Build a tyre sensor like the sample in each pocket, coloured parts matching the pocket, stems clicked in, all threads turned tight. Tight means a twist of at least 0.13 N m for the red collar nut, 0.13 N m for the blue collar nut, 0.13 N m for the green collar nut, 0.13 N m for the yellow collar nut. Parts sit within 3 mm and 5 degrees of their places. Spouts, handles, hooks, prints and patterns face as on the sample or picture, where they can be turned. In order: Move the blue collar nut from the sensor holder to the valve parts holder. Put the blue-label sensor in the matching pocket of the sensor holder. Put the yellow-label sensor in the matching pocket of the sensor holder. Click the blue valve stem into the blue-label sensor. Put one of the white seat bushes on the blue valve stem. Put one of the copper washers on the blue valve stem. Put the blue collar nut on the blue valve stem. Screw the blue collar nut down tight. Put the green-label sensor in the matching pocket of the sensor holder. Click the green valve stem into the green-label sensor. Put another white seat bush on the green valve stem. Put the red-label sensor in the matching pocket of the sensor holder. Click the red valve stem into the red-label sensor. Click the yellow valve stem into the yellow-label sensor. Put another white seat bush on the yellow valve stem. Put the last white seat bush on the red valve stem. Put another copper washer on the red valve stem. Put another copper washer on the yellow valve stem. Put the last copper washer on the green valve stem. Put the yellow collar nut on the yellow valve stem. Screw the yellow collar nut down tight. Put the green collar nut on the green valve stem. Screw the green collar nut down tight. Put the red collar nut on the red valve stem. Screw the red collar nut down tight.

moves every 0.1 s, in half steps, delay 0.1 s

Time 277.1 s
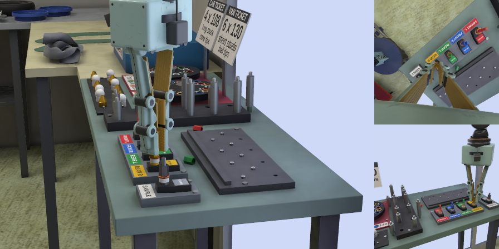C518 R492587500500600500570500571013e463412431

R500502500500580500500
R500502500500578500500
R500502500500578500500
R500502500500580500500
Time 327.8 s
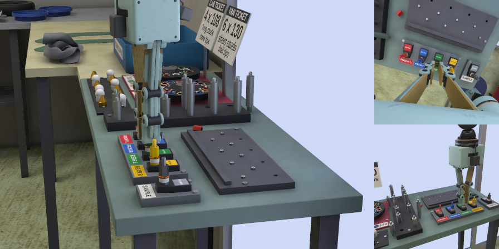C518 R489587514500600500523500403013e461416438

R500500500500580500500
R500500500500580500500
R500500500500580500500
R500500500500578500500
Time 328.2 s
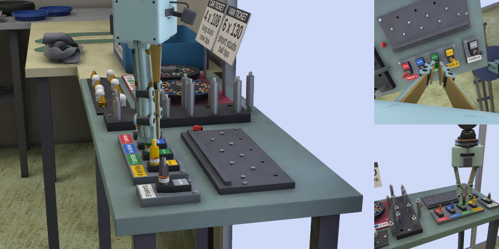C518 R489587514500600500469500405013e461416438

R500500500500578500500
R500500500500580500500
R500500500500580500500
R500500500500580500500
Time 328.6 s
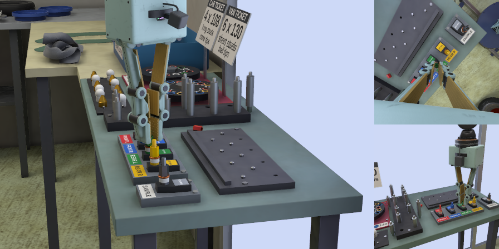C518 R489587514500600500420500440013e461416438

R500500500500580500500
R500500500500578500500
R500500500500578500500
R500500500500580500500
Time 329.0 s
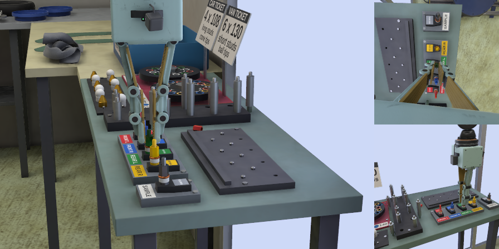C518 R489587514500600500400500498013e461416439

R500500500500580500500
R500502500500580500500
R500502500500580500500
R500502500500578500500
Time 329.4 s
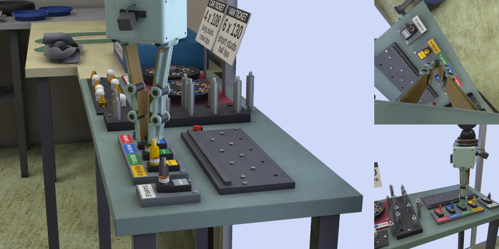C518 R489587515500600500422500563013e461417439

R500502500500578500500
R500502500500580500500
R500502500500580500500
R500502500500580500500
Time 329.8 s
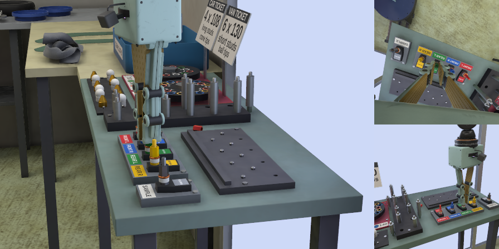C518 R489587515500600500473501596013e461417439

R500502500500580500500
R500502500502578499500
R500502500502578499500
R500502500500580500500
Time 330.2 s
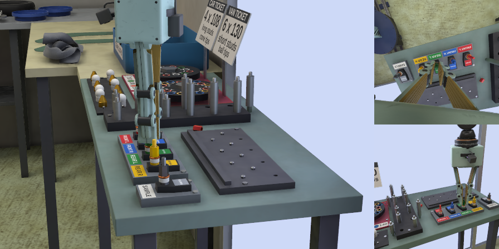C518 R489587514500600500533500594013e461416438

R500502500500580500500
R500502500500580500500
R500502500500580500500
R500502500500578500500
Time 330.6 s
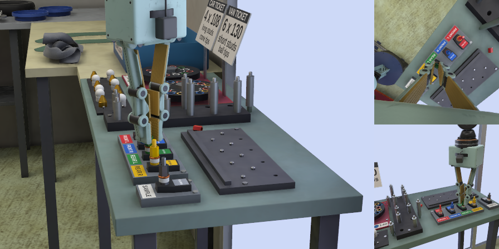C518 R489587514500600500582500557013e461417439

R500502500500578500500
R500502500500580500500
R500502500500576500510
R500502500500548500500
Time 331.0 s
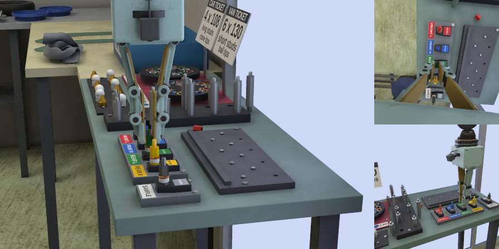C518 R489587514500600500600500500013e461417439

R500502500500518500500
R500500500500504500500
hold
hold
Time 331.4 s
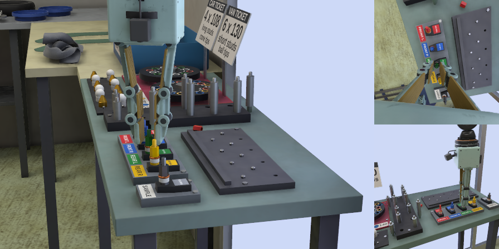C518 R489587514500600500599500484023e461417439

hold
hold
R500500500500466500500
R500500500500434500500
R500500500500422500500
